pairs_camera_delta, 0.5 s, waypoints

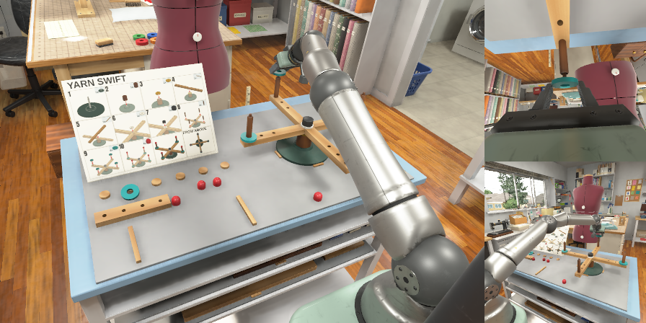R 136 -336 1230, -35 9 93, -90 23 -36, 50. Base. Camera 714, 5 -78 -62

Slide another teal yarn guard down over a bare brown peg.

position x=-2 y=+35 z=+26 rotation rx=+0.7 ry=+0.2 rz=+0.5 grip=-10 | base forward=+0 left=+0 turn_left=+0.0
